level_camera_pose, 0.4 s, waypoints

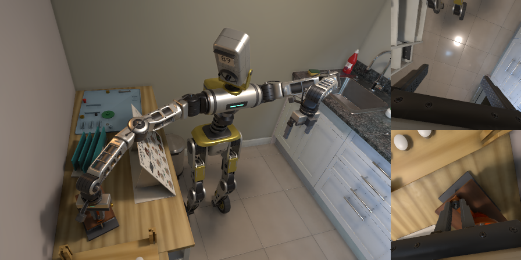R -306 931 514, 0 100 0, -100 0 -6, 17. L 516 703 828, 0 100 0, 93 0 36, 110. Base. Camera 1047, 5 66 75, 100 -8 0
R424733378500600500400500494017 L629676457500600500593500536110 B500500500

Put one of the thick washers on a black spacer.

R424733378500600500400500494034
